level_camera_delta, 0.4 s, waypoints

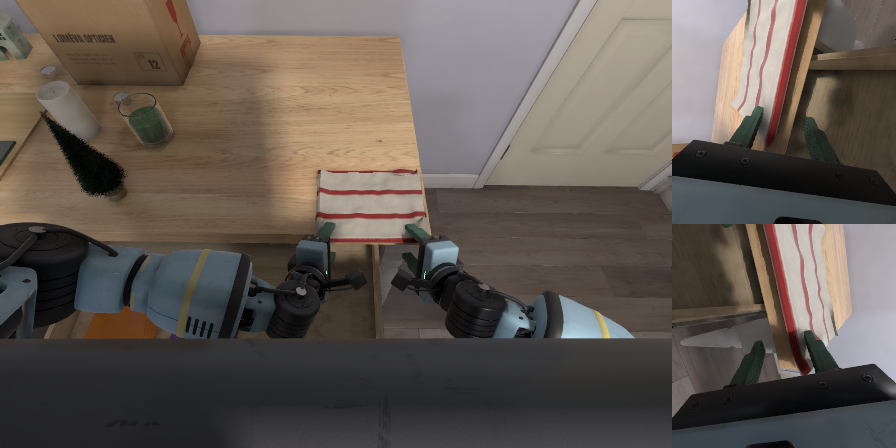R 149 580 313, -25 51 82, 0 -85 53, 56. L -13 580 316, 25 50 83, 1 86 -52, 57. Base. Head 0 58. Camera 1336, 0 85 53, 100 0 0

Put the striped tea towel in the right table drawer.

R500495498499500500482 L500496497498500501479 B500500500
